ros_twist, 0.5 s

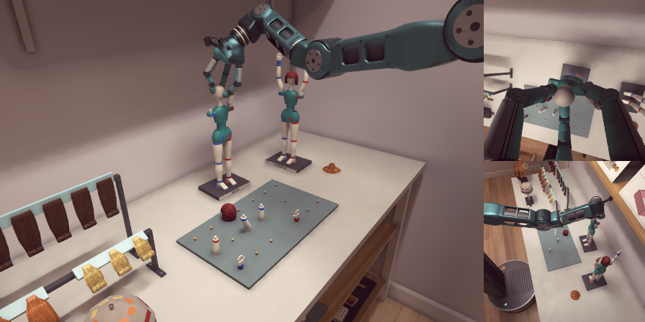R 728 -28 345, 25 20 -95, -34 -90 -28, 26, tips 0 -21 151, 19 11 151, -19 11 152. Base. Camera -10 674 596, 61 -66 -44, -74 -67 -2

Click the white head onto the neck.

twist: {linear: {x: 0.001, y: 0.000, z: -0.022}, angular: {x: 0.00, y: 0.00, z: 0.00}}
gripper: {position: 0.012}
thumb: {thumb_x: 0.000, thumb_y: 0.000, thumb_z: 0.000}
index: {index_x: 0.000, index_y: 0.000, index_z: 0.000}
middle: {middle_x: 0.000, middle_y: 0.000, middle_z: 0.000}
cmd_vel: {linear: {x: 0.000, y: 0.000}, angular: {z: 0.000}}
